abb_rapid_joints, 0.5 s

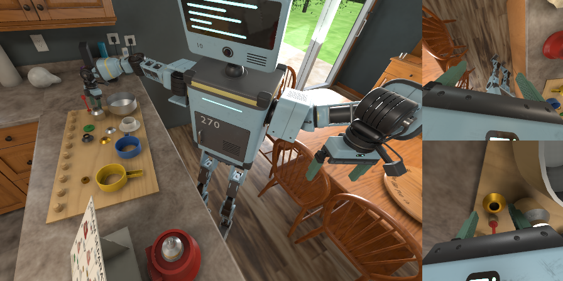R joints 103 108 -111 51 -75 71 130, 94 -853 53, 13 -3 -99, 17 99 -1, 67. L joints 17 116 23 115 128 -104 63, 271 403 388, 0 0 -100, 49 -87 0, 110. Torso joints 513. Base. Camera 711 243 797, -66 -30 -69, -47 88 6
T_ROB_R: MoveAbsJ [103.2,108.0,-111.2,51.1,-75.1,70.7,130.2], vmax, fine, tool0;
T_ROB_R: g_MoveTo 66.8;
T_ROB_L: MoveAbsJ [16.8,116.0,22.6,115.5,127.6,-104.0,62.7], vmax, fine, tool0;
T_ROB_L: g_MoveTo 110.0;
Set_torso [513.4];
Set_base [0.0,0.0,0.0];

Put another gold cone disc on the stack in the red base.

T_ROB_R: MoveAbsJ [104.2,107.2,-115.1,50.1,-72.9,68.6,129.3], vmax, fine, tool0;
Set_base [0.0,-0.1,0.0];
